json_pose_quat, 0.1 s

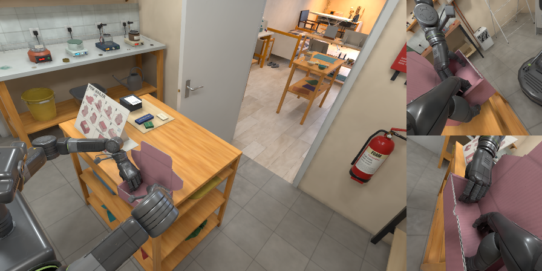R 505 -7 867, 1 1 -100, 50 87 1, 71, tips 15 2 124, 21 88 125, 4 89 125, -13 89 122, -28 91 108. L 477 146 872, 0 0 -100, -2 100 0, 23, tips 16 -39 124, 21 -78 125, 4 -76 125, -13 -73 121, -27 -74 109. Base. Camera 98 -566 1807, 63 49 -60, 67 -73 11
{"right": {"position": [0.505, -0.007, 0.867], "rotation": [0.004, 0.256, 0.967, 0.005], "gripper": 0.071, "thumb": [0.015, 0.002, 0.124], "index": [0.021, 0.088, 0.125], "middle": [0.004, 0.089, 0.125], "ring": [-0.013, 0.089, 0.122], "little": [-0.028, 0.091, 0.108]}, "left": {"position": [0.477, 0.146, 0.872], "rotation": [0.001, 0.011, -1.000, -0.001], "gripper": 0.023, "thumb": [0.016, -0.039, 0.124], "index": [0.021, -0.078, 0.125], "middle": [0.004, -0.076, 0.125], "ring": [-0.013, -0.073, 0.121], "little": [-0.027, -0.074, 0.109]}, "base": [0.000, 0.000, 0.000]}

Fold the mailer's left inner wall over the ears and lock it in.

{"right": {"position": [0.503, -0.008, 0.856], "rotation": [0.002, 0.255, 0.967, 0.010], "gripper": 0.069, "thumb": [0.015, 0.005, 0.125], "middle": [0.004, 0.088, 0.125]}, "left": {"position": [0.478, 0.145, 0.871], "rotation": [0.001, 0.011, -1.000, 0.000], "gripper": 0.000, "thumb": [0.019, -0.068, 0.110], "index": [0.021, -0.060, 0.121], "middle": [0.004, -0.066, 0.122], "ring": [-0.013, -0.069, 0.121], "little": [-0.027, -0.073, 0.109]}}
